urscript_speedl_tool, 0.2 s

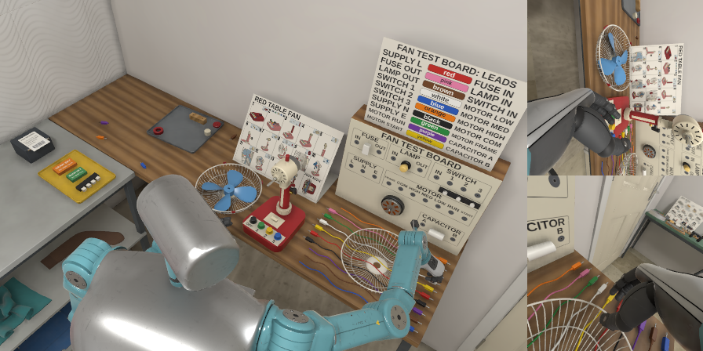R 545 1204 761, -4 95 31, 89 17 -42, 37, tips 15 21 124, 21 72 125, 4 72 126. L -96 1129 897, 95 -20 25, 2 -75 -66, 39, tips 15 -20 124, 21 -74 125, 4 -74 125. Base. Camera 1281, 2 71 70, 100 -2 0

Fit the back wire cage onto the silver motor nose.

speedl(in_tool([-0.003, 0.005, 0.110, 0.00, 0.00, 0.00]), a=5) # right
rq_move(156) # right
set_thumb([0.000, 0.000, 0.000]) # right
set_index([0.000, 0.000, 0.000]) # right
set_middle([0.000, 0.000, 0.000]) # right
speedl(in_tool([0.000, 0.000, 0.000, 0.00, 0.00, 0.00]), a=5) # left
rq_move(150) # left
set_thumb([0.000, 0.000, 0.000]) # left
set_index([0.000, 0.000, 0.000]) # left
set_middle([0.000, 0.000, 0.000]) # left
set_base([0.000, 0.000, 0.00])
